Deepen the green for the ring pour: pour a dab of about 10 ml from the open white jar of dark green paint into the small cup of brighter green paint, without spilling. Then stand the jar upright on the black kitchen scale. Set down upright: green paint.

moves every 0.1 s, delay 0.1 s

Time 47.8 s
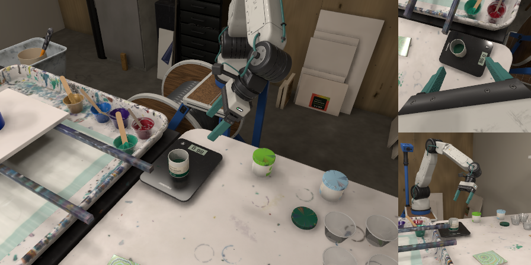C539 R509638423443582499498500600094

hold
hold
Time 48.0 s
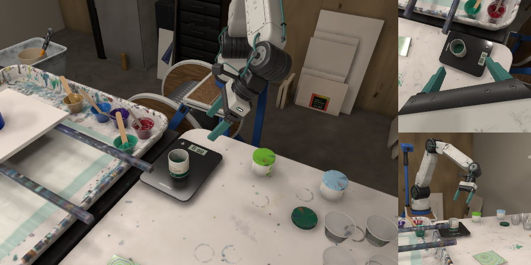C539 R509638423443582499498500600094

hold
hold
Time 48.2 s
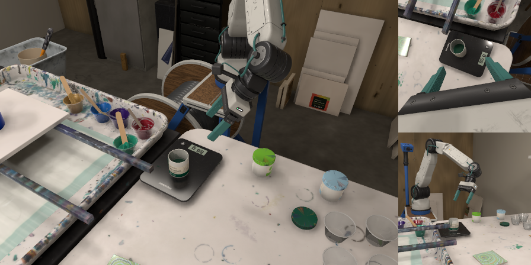C539 R509638423443582499498500600094

done
